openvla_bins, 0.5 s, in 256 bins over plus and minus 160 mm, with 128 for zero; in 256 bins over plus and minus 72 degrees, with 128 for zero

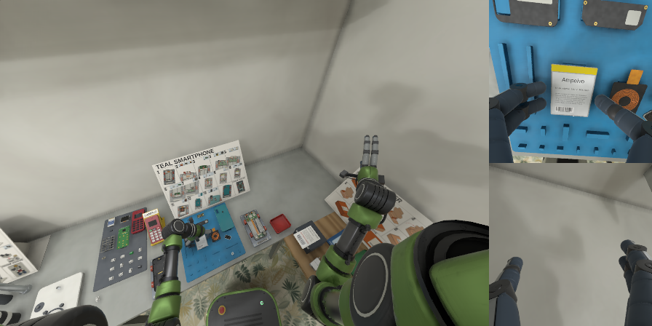R 470 -40 628, 34 -81 48, -33 -58 -74, 126, tips 0 -75 146, 12 74 147, -12 74 147. L -239 418 881, 0 68 73, 91 -30 29, 61, tips 0 40 138, 12 -39 139, -12 -38 139. Base. Camera 1707, 0 -68 -73

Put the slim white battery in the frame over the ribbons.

128 128 128 128 128 128 255 128 128 128 128 128 128 128 128 128 128 133 133 128 128 128 124 128 128 128 128 128 128 128 128 128 128 128 128
